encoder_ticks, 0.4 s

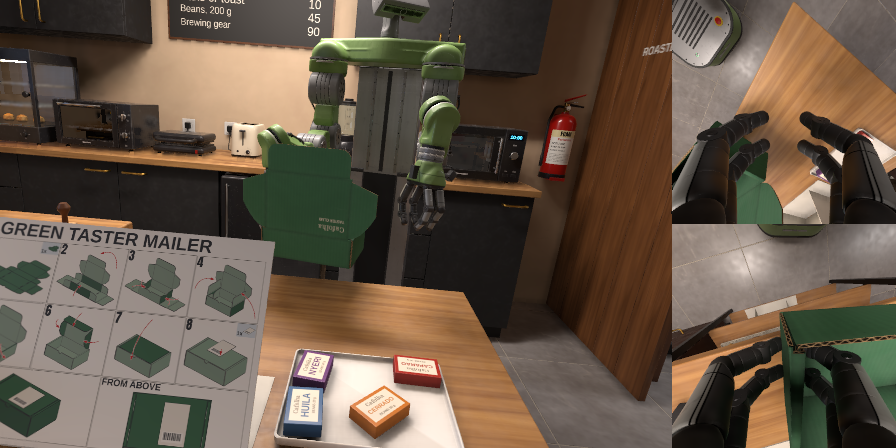R joints -1 -6 73 38 49 -122 -45, 562 -157 887, 10 12 -99, 0 99 12, 3, tips 18 -7 142, 18 12 143, -18 13 143, -18 -6 144. L joints 4 2 76 40 62 -145 -80, 573 213 985, 11 -6 -99, 71 70 3, 33, tips 19 25 146, 18 -25 147, -18 -24 147, -18 24 146. Torso joints 711. Base. Camera 1550 280 1243, -93 -26 -28, -29 95 8
2031,1976,2879,2477,2600,664,1534,3,18,-7,142,18,12,143,-18,13,143,-18,-6,144,2094,2065,2911,2502,2752,404,1137,33,19,25,146,18,-25,147,-18,-24,147,-18,24,146,711,0,0,2048

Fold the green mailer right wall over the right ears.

2032,1976,2878,2477,2601,665,1532,0,18,14,129,18,-24,118,-18,-26,115,-18,33,113,2094,2066,2910,2502,2751,404,1137,34,19,24,147,18,-25,146,-18,-25,147,-18,25,146,711,-1,90,1967
